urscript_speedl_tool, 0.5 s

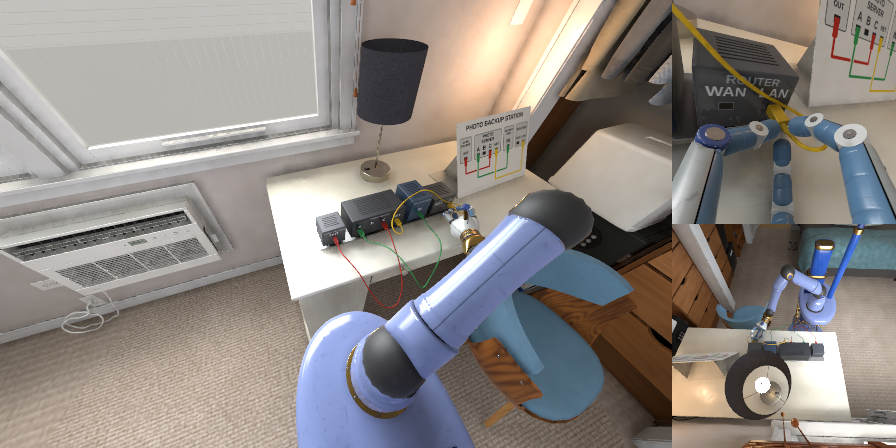R 452 605 596, 13 23 96, 97 18 -17, 12, tips 0 -13 143, 13 6 144, -13 5 144. Base. Camera 654, 0 75 66, 100 0 0

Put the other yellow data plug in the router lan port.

speedl(in_tool([0.003, 0.001, 0.000, 0.03, -0.34, 0.64]), a=5)
rq_move(213)
set_thumb([0.000, -0.007, 0.005])
set_index([0.002, 0.002, 0.002])
set_middle([-0.004, 0.005, 0.003])
set_base([0.000, 0.000, 0.000])
